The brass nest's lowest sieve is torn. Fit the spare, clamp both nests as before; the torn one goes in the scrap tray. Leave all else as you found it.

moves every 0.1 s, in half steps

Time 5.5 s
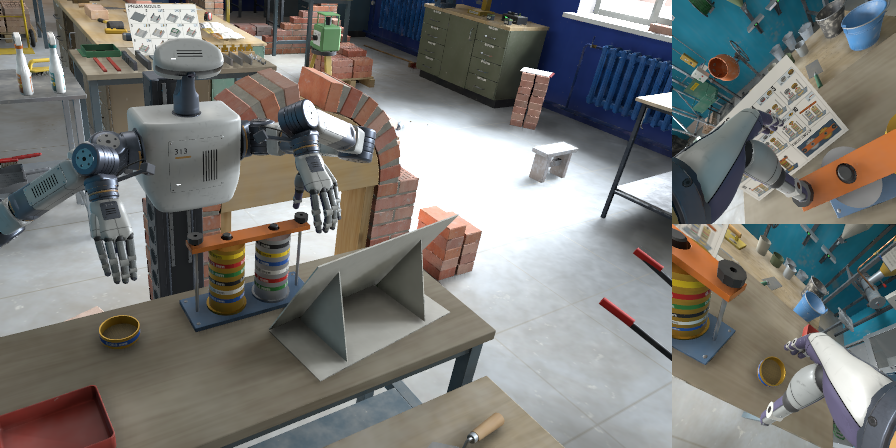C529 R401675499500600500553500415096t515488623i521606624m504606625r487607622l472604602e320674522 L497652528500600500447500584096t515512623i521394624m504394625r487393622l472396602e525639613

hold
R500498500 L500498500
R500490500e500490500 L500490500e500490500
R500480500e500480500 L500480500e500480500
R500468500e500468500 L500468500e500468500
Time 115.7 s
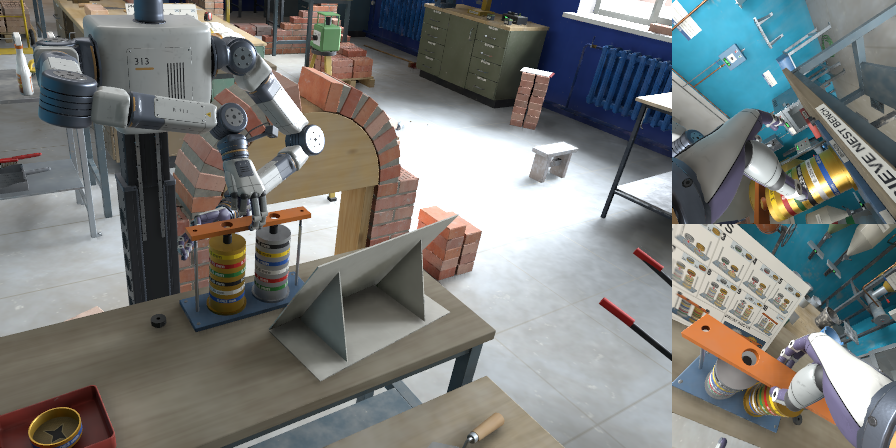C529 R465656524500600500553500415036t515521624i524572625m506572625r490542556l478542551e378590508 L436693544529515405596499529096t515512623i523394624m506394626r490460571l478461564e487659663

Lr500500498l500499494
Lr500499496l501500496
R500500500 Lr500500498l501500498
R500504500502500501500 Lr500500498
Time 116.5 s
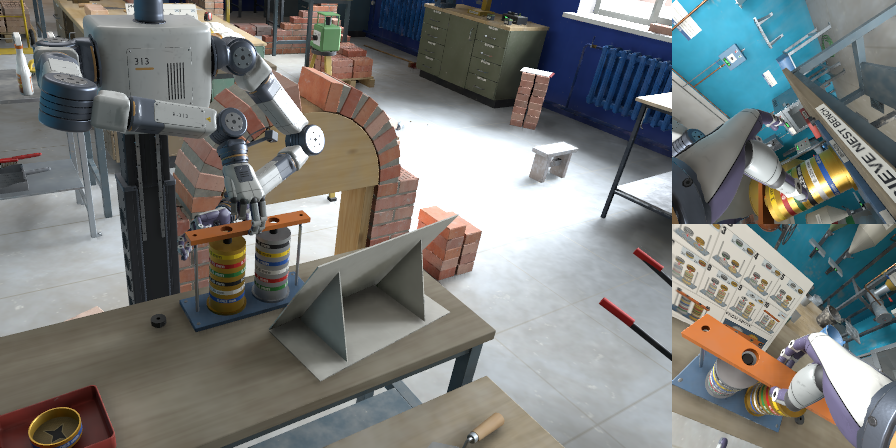C529 R465659524500600501553501415036t515521624i524572625m506572625r490542556l478542551e378592508 L436693544529515405596499529096t515512623i523394624m506394626r490460567l479461560e487659663

R500512500
hold
hold
hold
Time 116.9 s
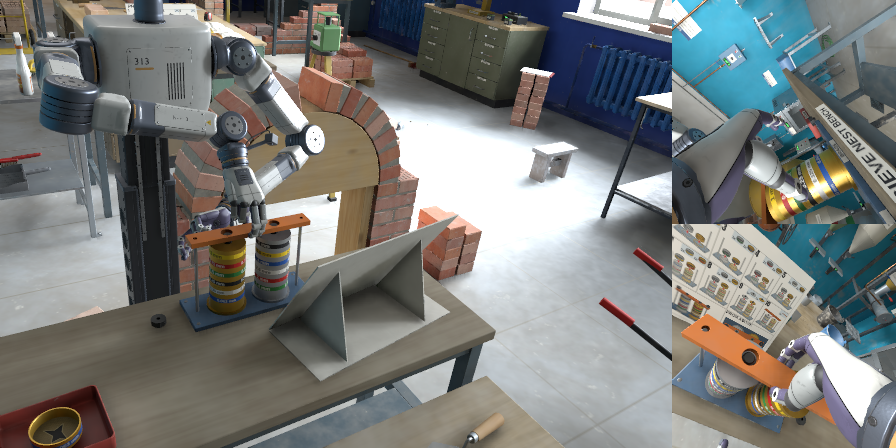C529 R465660524500600501553501415036t515521624i524572625m506572625r490542556l478542551e379593508 L436693544529515405596499529096t515512623i523394624m506394626r490460567l479461560e487659663

R499504502
R502512501503498499500
R502518501
R500516500
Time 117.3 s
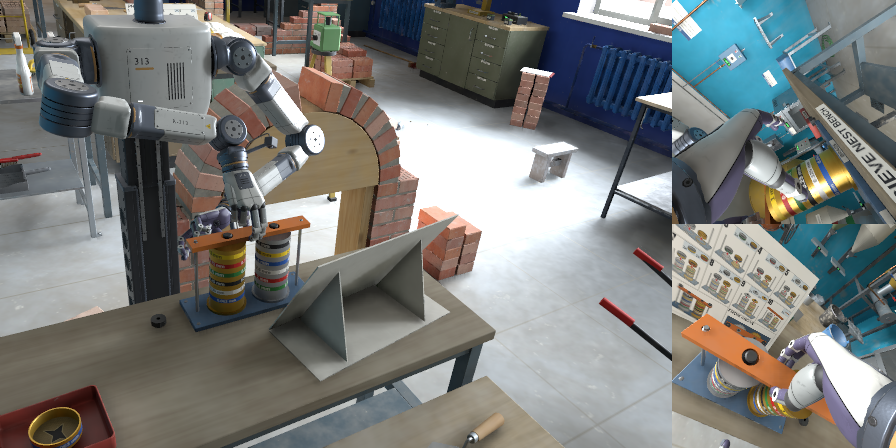C529 R465662524500600502554501416036t515521624i524572625m506572625r490542556l478542551e378594508 L436693544529515405596499529096t515512623i523394624m506394626r490460567l479461560e487659663

hold
R499502502
hold
hold
R500504500t501517496i499491498m500492498 L514498509t500489501i500514501m500512500
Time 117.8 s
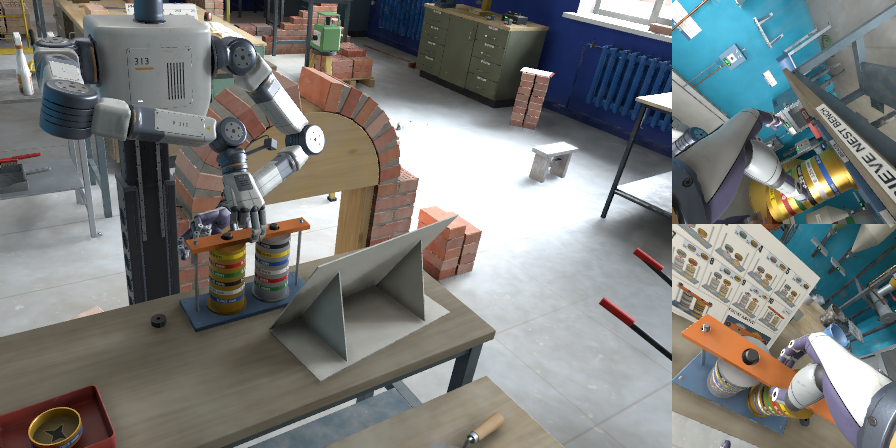C529 R465663524500600502554501416036t515521624i524572625m506572625r490542556l478542551e378595508 L436693544529515405596499529096t515512623i523394624m506394626r490460567l479461560e487659663

Rt500499500i500499500m500499500 L530494516
Rt500498500i500502500m500502500 L558488532t500487501i500512500m500511500
Rt500497500i500504500m500504500 L576484540t500488500i500511500m500511500
Rt500492500i500509500m500509500r500499502l500499501 L592482548t500488500i500512500m500512500
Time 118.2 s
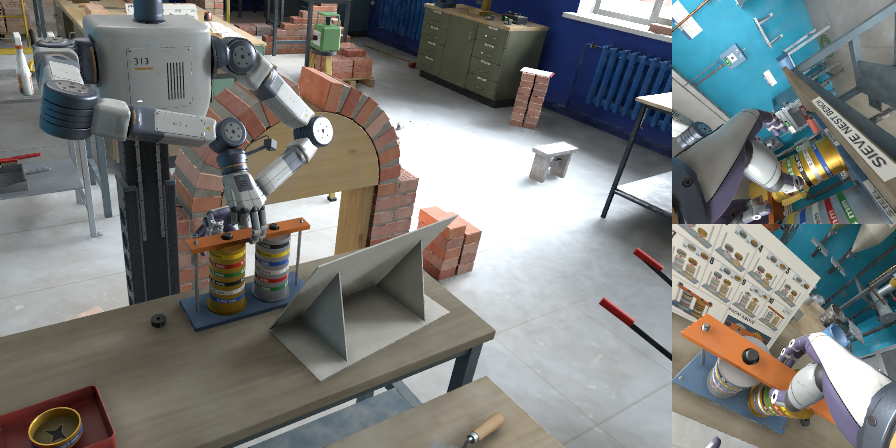C529 R465664524500600502554501416042t515518624i524574625m506574625r490542556l478542551e378595508 L445691549529515406596499529071t515497625i523412625m506409626r490460566l479461559e495651666

R500502500t500493500i500508500m500508500r500497503l500498505 L594484549501498503500t500488500i500511500m500512500
R500502500t500496500i500504500m500504500r500499506l500499504 L582486541509488513500t500496500i500505500m500505500
R500500500t500500499r500499504l501498504 L567488532519478525500t500497500i500503500m500505500
R500488500t500501500i500499500m500499500l501499504 L554488521528470535500t500497500
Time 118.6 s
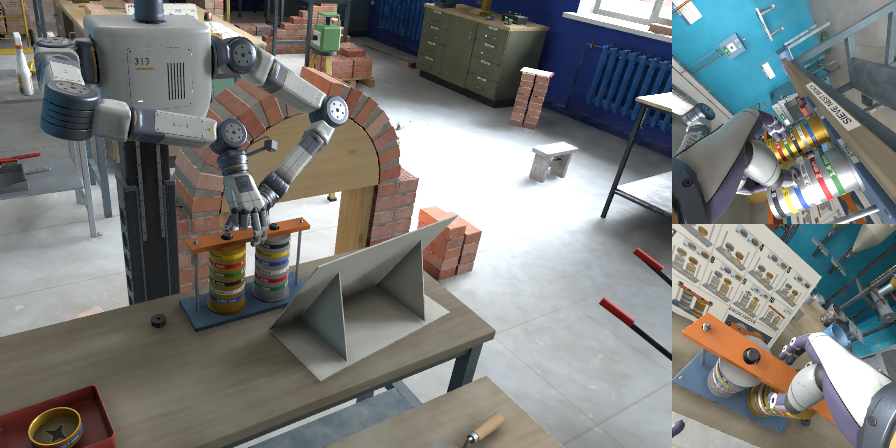C529 R465664524500600502554501416054t515512624i524581625m506581625r490540562l478540555e378596508 L461689557534523409593504536052t515487625i523422626m506419626r490460566l479461559e504637672

R498476499r500500502l501499504 L550490517530466539500
R500460500r500500502 L548490511531464541500t500497500i500502500m500502500
R500448500r500500502 L548492511532464544500t500491499i500505500m500506499r500500497l500500498
R491440496500498500500t500502500i500499500m500499500r500500503 L552492511536462546500t500499500i500499500m500501500r500500499l500500501
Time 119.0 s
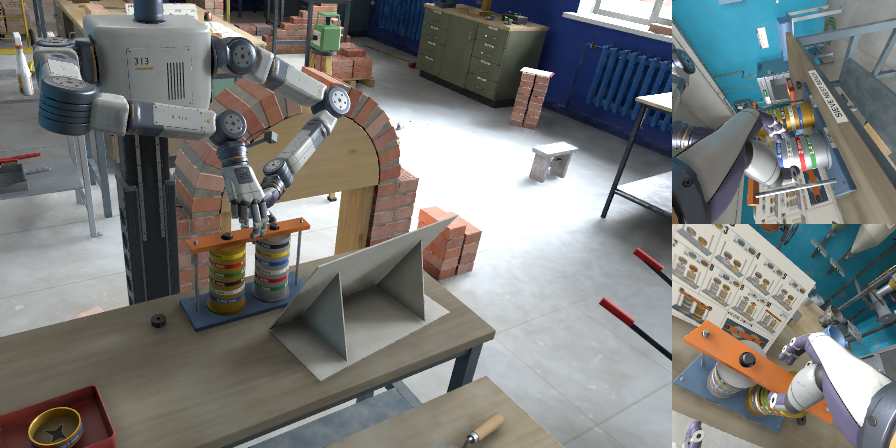C529 R465658524500600502554501416053t515513624i524581626m506581625r490540564l479539559e378593508 L471688560543550425580518557043t515482624i523425626m506424625r490460566l479461559e505631676

R463448476499486502500t500511499i499495500m500495499r500500501l500501499e448456480 L556496513541458550500m500499500l500500501
R432464457499474502500t500502500i500499500m500499500r500500501l500501500e410464466 L560494513541456553500r500500501l500500501
R410482442498466499500t501513498i500492499m500493499r500500499l500500499e375474461 L562494514541456553500
R400494440501464498500t500497500i500499500m501500500r500500501l500500501 L563494512541456553500
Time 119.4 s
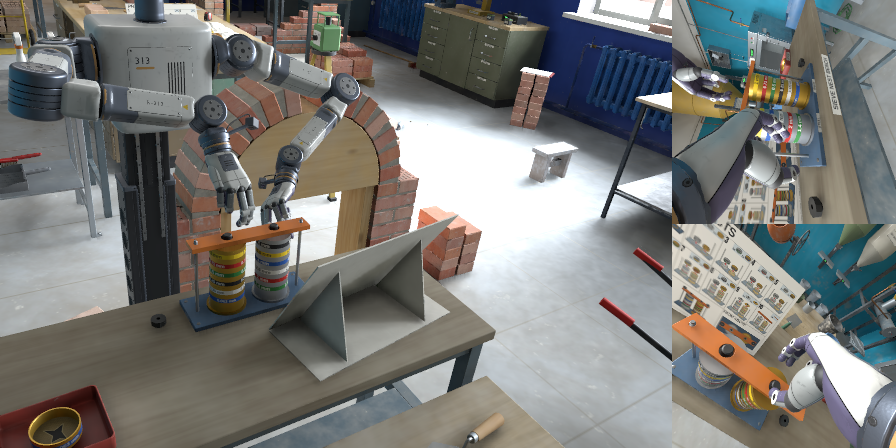C529 R455650518500600501565501424042t515520624i524577625m506577625r490540565l479539559e363586503 L482687564538580453554522581045t515483625i523422626m506423625r490460566l479461560e511619673

R398502439500462500500 L563498512543454554500
R401498438500462500500m500502501 L565498508543454554500
R401500438500462500500e355498498 L566504505542454555500
R403506439500462500500e363496509 L563510499538460551500
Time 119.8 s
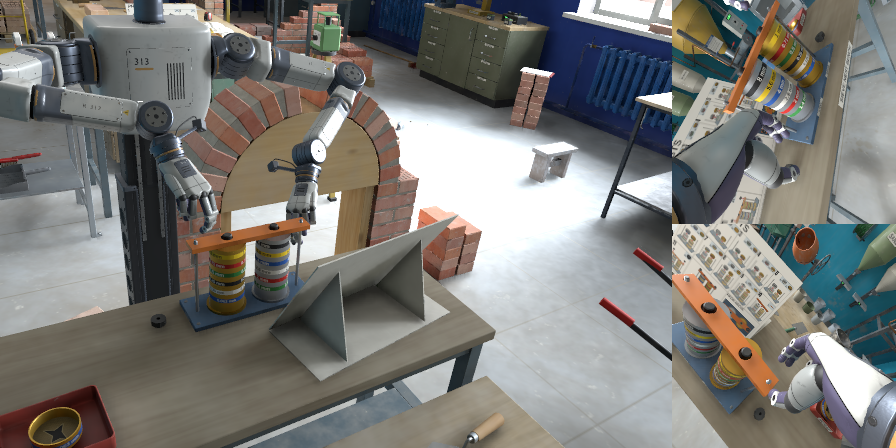C529 R436650506500600500581500442046t515516624i523577626m506577625r490540566l479539560e336587499 L494688567516598486521510597046t515483625i523422626m506423625r490460566l479461560e515611669

R406518440500460500500 L560518491527472537500
R416540447500462500500 L559530479515484520500
R439570460500476500500 L563544465
R466598478 L561550456
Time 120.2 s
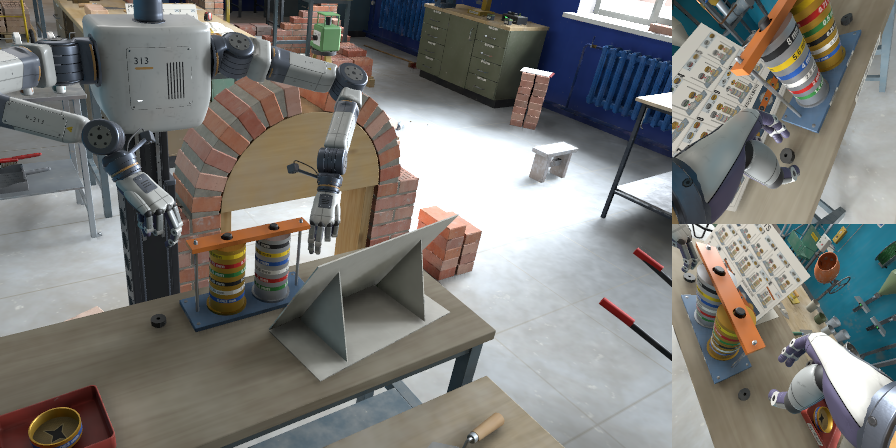C529 R420657496500600500592500462046t515516624i523577626m506577626r490540566l479539560e317589502 L505693564500600500507500600046t515483625i523422626m506423625r490460566l479461560e516612663

R486614491e505550498 L549546461e502520468
R497618496e515550496 L535532472
R500616500 L517516488
R499614502
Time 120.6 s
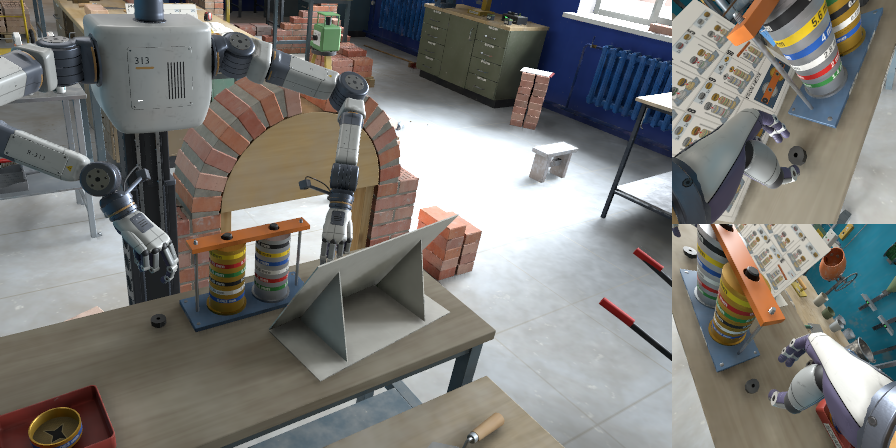C529 R419679495500600501593501463046t515516624i523577626m506577626r490540566l479539560e319599502 L512700558500600500507500600046t515483625i523422626m506423625r490460566l479461560e517616656

R499608502498500499500
R500596500
R500574500
R501550498
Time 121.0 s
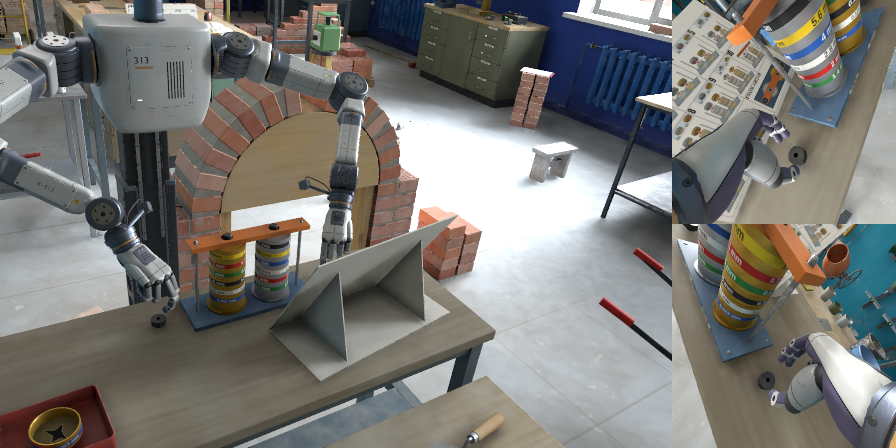C529 R418696495500600500593500463046t515516624i523577626m506577626r490540566l479539560e322610503 L512700558500600500507500600046t515483625i523422626m506423625r490460566l479461560e517616656

R500524500 L500500500
hold
hold
hold
